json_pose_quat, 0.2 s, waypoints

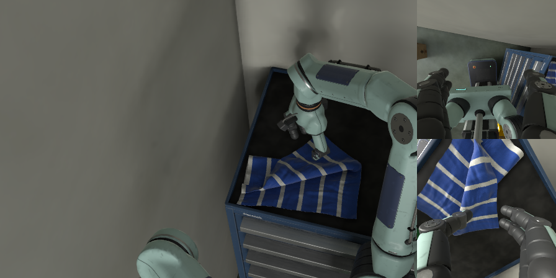R 216 -610 1034, 1 0 -100, 53 -85 0, 58, tips 0 -41 177, 15 39 178, -15 40 178. L 442 -83 1239, 0 0 -100, 0 -100 0, 152, tips 0 92 177, 15 -91 178, -15 -91 178. Camera 221 338 2569, 14 -52 -84, -99 -8 -11
{"right": {"position": [0.216, -0.610, 1.034], "rotation": [0.000, -0.962, -0.274, -0.003], "gripper": 0.058, "thumb": [0.000, -0.041, 0.177], "index": [0.015, 0.039, 0.178], "middle": [-0.015, 0.040, 0.178]}, "left": {"position": [0.442, -0.083, 1.239], "rotation": [0.002, 1.000, 0.000, 0.000], "gripper": 0.152, "thumb": [0.000, 0.092, 0.177], "index": [0.015, -0.091, 0.178], "middle": [-0.015, -0.091, 0.178]}}

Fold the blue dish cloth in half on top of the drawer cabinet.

{"right": {"position": [0.192, -0.642, 1.023], "rotation": [-0.002, -0.942, -0.336, 0.000], "gripper": 0.059, "thumb": [0.000, -0.041, 0.176], "index": [0.015, 0.040, 0.178]}}
